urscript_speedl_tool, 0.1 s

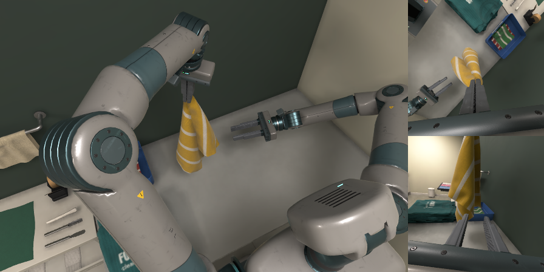R 103 843 657, -98 18 -12, -13 0 99, 40. L -71 536 564, -11 96 24, -95 -17 24, 2. Base. Camera 1119, -3 79 61, 100 4 0

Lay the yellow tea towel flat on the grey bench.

speedl(in_tool([-0.008, 0.047, 0.063, 0.13, 0.05, -0.01]), a=5) # right
rq_move(175) # right
speedl(in_tool([0.000, 0.000, 0.000, 0.00, 0.00, 0.00]), a=5) # left
rq_move(254) # left
set_base([0.000, 0.000, 0.00])
